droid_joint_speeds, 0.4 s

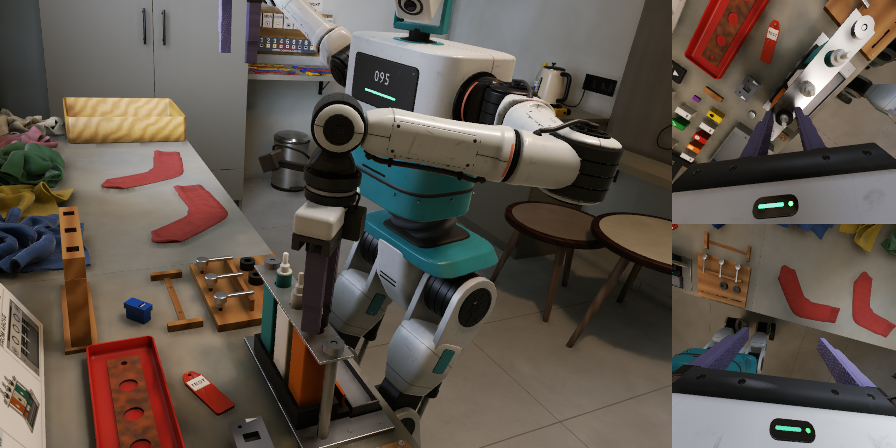R joints 149 57 -108 107 130 -111 53, 330 -283 1194, 0 0 -100, 0 -100 0, 128. L joints 91 60 -86 93 -90 95 164, 486 360 952, 1 0 -100, -75 -66 -1, 41. Torso joints 354. Base. Camera 844 889 1362, -53 -75 -40, -84 53 10

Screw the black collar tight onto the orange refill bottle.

[0.00, 0.00, 0.00, 0.00, 0.00, 0.00, 0.00, 0.00, 0.00, 0.00, 0.00, 0.00, 0.00, 0.00, 0.00, 1.00, 0.000, 0.000, 0.000, 0.000]
